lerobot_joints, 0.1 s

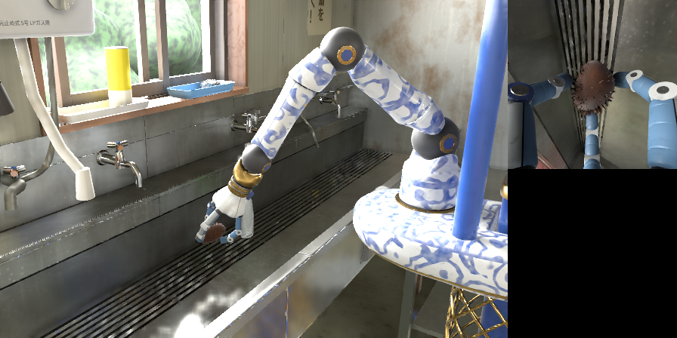R joints -49 44 -15 109 132 0 116, 529 308 161, 47 16 -87, -80 49 -34, 61, tips 0 -35 146, 32 17 145, -38 22 146. Torso joints 488. Camera -205 1181 716, 54 -78 -31, -82 -57 0
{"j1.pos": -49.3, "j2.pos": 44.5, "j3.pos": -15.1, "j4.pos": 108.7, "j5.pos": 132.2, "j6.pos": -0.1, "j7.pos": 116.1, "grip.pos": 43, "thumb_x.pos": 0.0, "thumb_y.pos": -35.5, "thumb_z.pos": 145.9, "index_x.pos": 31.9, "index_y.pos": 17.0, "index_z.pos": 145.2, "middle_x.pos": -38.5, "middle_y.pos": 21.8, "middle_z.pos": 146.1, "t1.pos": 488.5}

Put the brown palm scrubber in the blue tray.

{"j1.pos": -42.3, "j2.pos": 38.7, "j3.pos": -11.0, "j4.pos": 109.6, "j5.pos": 127.7, "j6.pos": -3.9, "j7.pos": 110.9, "grip.pos": 32, "thumb_x.pos": 0.0, "thumb_y.pos": -27.1, "thumb_z.pos": 143.7, "index_x.pos": 21.2, "index_y.pos": 13.2, "index_z.pos": 143.2, "middle_x.pos": -25.1, "middle_y.pos": 14.4, "middle_z.pos": 143.5, "t1.pos": 488.5}
